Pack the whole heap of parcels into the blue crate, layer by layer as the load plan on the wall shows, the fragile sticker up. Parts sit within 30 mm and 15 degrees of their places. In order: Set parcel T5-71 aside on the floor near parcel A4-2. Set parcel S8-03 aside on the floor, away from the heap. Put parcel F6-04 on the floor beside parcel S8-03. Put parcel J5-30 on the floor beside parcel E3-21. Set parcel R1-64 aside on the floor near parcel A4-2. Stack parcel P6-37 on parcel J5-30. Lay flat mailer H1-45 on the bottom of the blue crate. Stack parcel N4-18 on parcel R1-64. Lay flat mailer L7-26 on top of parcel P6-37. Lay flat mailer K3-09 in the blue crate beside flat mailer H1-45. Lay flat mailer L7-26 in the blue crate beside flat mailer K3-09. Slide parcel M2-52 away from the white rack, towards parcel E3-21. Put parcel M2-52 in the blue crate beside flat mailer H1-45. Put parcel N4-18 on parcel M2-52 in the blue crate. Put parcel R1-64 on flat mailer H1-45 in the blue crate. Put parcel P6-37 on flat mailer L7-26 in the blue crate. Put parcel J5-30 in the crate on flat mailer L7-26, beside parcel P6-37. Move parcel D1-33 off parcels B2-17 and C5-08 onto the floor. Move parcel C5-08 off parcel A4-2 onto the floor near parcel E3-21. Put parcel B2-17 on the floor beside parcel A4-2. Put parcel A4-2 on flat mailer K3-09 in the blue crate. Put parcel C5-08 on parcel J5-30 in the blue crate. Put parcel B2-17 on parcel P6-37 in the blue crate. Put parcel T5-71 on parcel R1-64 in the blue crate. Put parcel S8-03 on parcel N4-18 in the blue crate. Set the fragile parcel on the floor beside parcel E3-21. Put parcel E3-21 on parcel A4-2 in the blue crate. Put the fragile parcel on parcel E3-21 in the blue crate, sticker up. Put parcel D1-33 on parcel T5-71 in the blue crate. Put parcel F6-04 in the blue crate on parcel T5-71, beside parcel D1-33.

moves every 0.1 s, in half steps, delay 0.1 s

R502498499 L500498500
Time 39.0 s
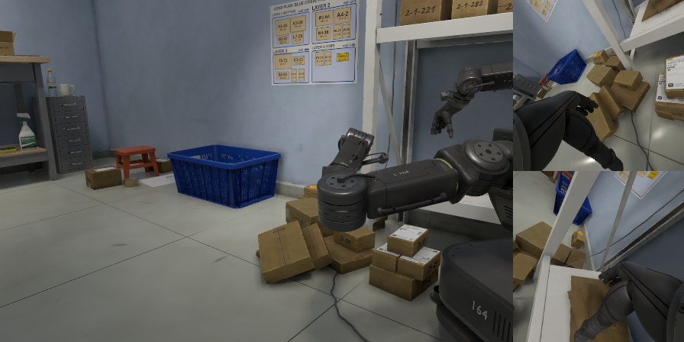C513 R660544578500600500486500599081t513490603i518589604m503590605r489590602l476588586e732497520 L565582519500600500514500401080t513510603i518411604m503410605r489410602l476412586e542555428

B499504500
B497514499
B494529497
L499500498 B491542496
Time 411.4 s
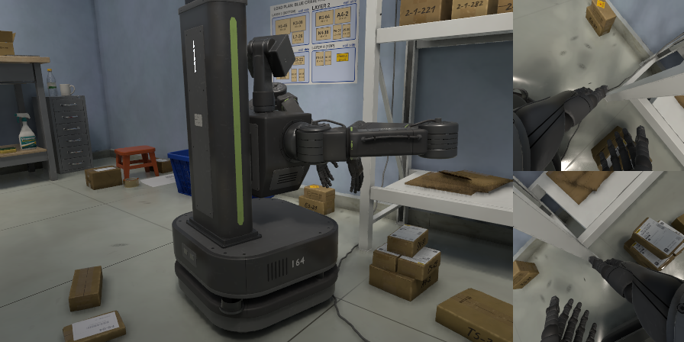C513 R578579586453551572566575489031t558574573i527613589m505621593r482615589l461596578e616536492 L576579588579551467523425438031t558426573i527387588m505378593r482386589l460404578e520511649

hold
hold
hold
hold
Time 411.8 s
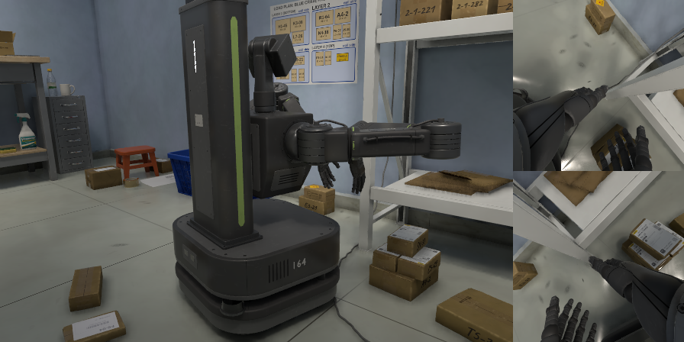C513 R579579584453551572566575489031t558574573i527613589m505621593r482615589l461596578e616536489 L577579586579551467522425438031t558426573i527387588m505378593r482386589l460404578e521511646

R509500490 L509500490
R523502480 L523504480
R547506459 L548508461
R571510440 L571512440
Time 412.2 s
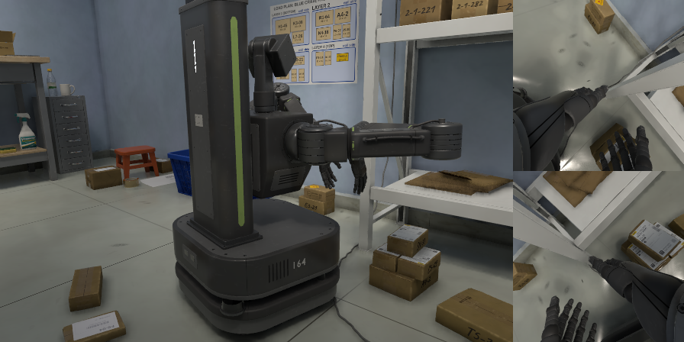C513 R581579583453551572566575489031t558574573i527613589m505621593r482615589l461596578e616536487 L579579585579551467522425438031t558426573i527387588m505378593r482386589l460404578e522511646

R590514423500502500500 L588514424500502500500e589514426
R602516415 L600514414e593514412
R607516409 L607514409
R610516408 L608516407
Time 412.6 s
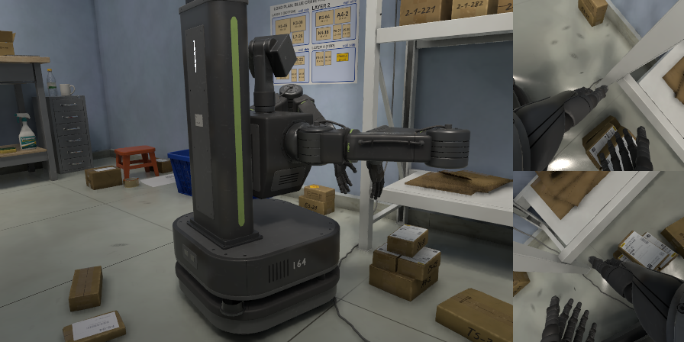C513 R594581572454551572565575489031t558574573i527613589m505621593r482615589l461596578e612538471 L592581574579552466522425437031t558426573i527387588m505378593r482386589l460404578e535513636

R608516407 L610516406499502498500
R608516407499502498500 L608516407e571566411
R606516407 L607514409e563590418
R602518413 L600516414499502498500e555608420
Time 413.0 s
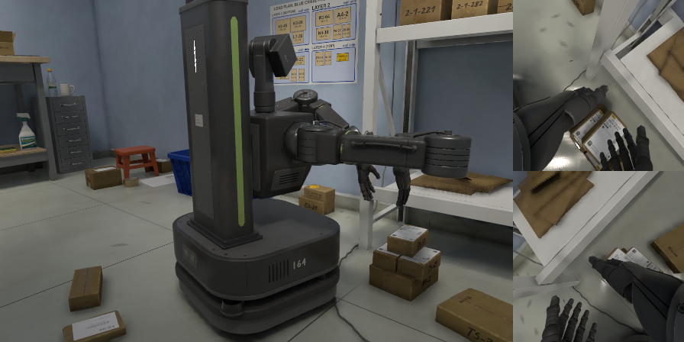C513 R611584557454551573565575489031t558574573i527613589m505621593r482615589l461596578e604539455 L609584559578552466522425437031t558426573i527387588m505378593r482386589l460404578e547518621

R583528428500502500500 L584528430e542598429
R564540445 L562542447e529590442
R537556466e490510489 L538556468e516586461
R519562481e499510498 L520564483e506586479
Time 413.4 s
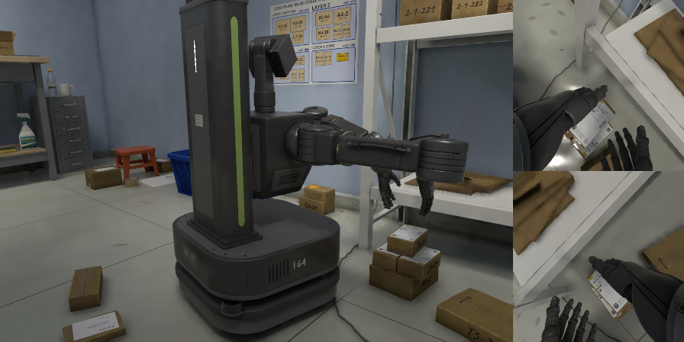C513 R624589547454551573565575488031t558574573i527613589m505621593r482615589l461596578e598540448 L622589548578552465521425437031t558426573i527387588m505378593r482386589l460404578e555533610

R506550494e503506503 L506550494
R501530497e504504505 L501532497
Re503500503
hold
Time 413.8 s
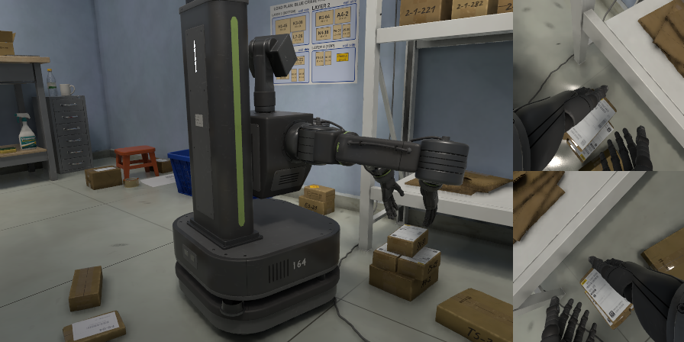C513 R625596545455551573565575488031t558574573i527613589m505621593r482615589l461596578e598541448 L623596547578551465521425437031t558426573i527387588m505378593r482386589l460404578e555543607

hold
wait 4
L499496503
hold
hold
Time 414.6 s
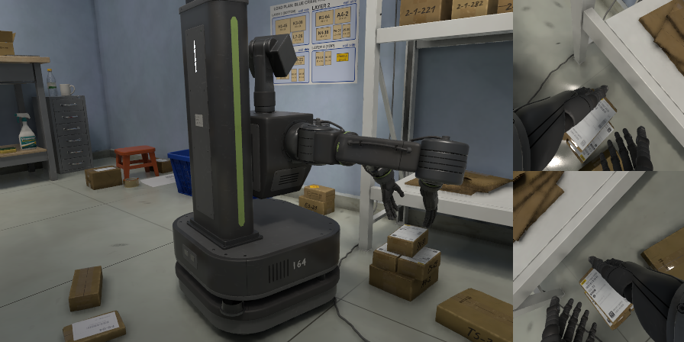C513 R625596545455551573565575488031t558574573i527613589m505621593r482615589l461596578e598541448 L623596547578551465521425437031t558426573i527387588m505378593r482386589l460404578e555544607

hold
R498522501 L497522499e496536499
R498546501 L497546499e494554496
R498558501499500498500 L497560499e494560494
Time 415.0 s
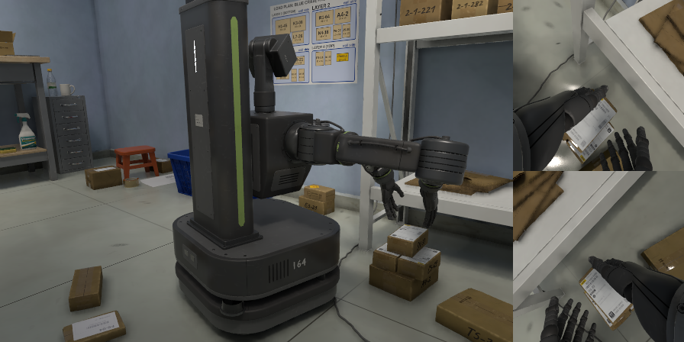C513 R625598545455551573565575488031t558574573i527613589m505621593r482615589l461596578e598541448 L623598547578551465521425437031t558426573i527387588m505378593r482386589l460404578e555545607

R498558501 L498560501502500499500e491560492
R497556499 L497558499e489558493
R497558499 L498558501e489556491
R497558499 L498556501e487558492
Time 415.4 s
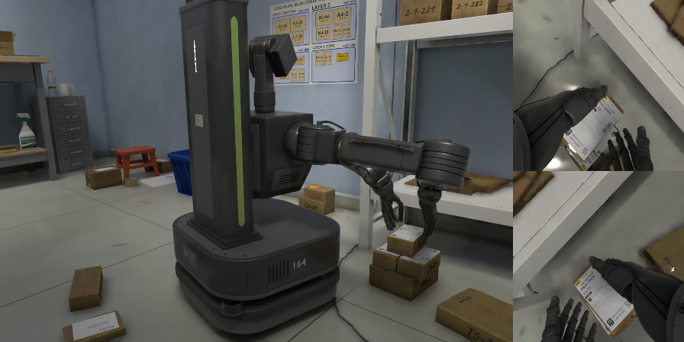C513 R625607545455551573565575488031t558574573i527613589m505621593r482615589l461596578e600543450 L623607547578551465521425437031t558426573i527387588m505378593r482386589l460404578e554554606

R500550500r500499500 L498550501i500500501m500501500l500498498e485556492
R498536501 L498536501l500500499e487544494
R498522501i500497502m500496503r500498501l500499501 L499522498i500503503m500503502r500503503l501502501
R497512503i500496503m500496504r501496503l501497502 L503512497i500502501m500504503r500504504l501504503
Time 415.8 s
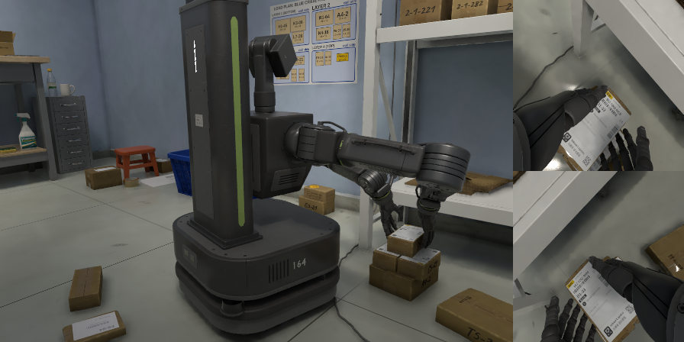C513 R625615545455551573566575488031t558574573i527613589m505621593r482613589l461596578e601545452 L623614547578551465521425437030t558426573i528386589m505380594r482386589l461404578e552562605

R494504506i499495504m500493505r501493506 L504504494i499503502m500508506r501505504l501504502
R492500507i499494504m500494504l501497502 L506502494i499503502r501505503l501504502
R492498507i500499501m500499500r500498502l500499501 L506498494i499505504r501505503l498493494
Ri500498501m500498502r500496502l500498502 Li501500500m500502501r500499499l498494494
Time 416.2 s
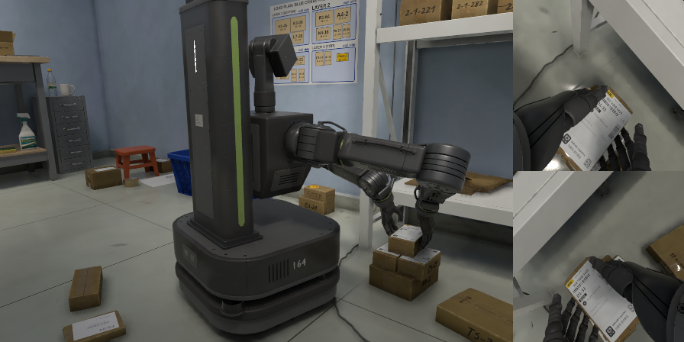C513 R624616546455552573566574488025t558574573i527607593m505615598r483609593l462593580e601545453 L624616546578552465521426436025t558426573i527391592m505386598r483392594l462410583e552564604

Rt499500500i500497502m500495504r500494504l501497502 L505498496t499499500i500501501m500505503r500501501l499496496
R495498504t499501500i499495503m500493505r501493505l501496503 Lt497498499i500504502m500509506r500505503l501501501
Li499507504m500513508r500509506l501503502
Rt498501499i499494504m500495503l501497502 Lt497498499l501502501
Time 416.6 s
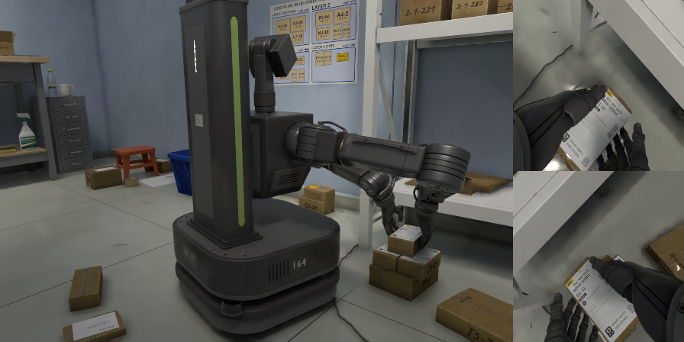C513 R624616546456552573566574487024t557574573i526606593m505614599r483608594l462591582e601545453 L624616546578552466522426436023t556425572i527392593m505385598r483391593l462407581e552564603

Rt499500499r501495503l501498501 Lt496497499i498509505r501510506l500501500
Li498509505r501509505l500499499
R494490506t497502499i500496503m500496502r500496502 L504488494t497498499l500498498
R492476507t495504498m500497502 L504474494m499509504
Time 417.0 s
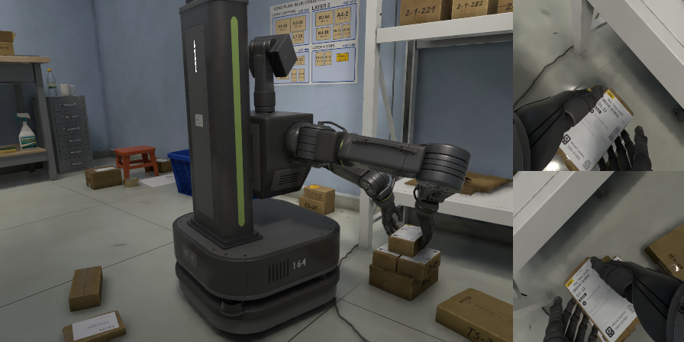C513 R625616545456553573566573486023t556575572i526606594m505614599r483608595l462590582e601545452 L624616546578553466522427436016t552422571i526397595m505389601r483395596l462410583e552564603

R492452507l501499501 L504452494m499508504l499497497
R492426507t497502499i500495503r501496502 L504426494i499506503
R489408512503500503500 L502406499496502495500t499500500i499505503m500507504r501506503l499497497e511446520
R483400518503502503500i500494503m500495503r501495503l501497502 L494398506496504495500m500506503r501505503l499497497e512422530
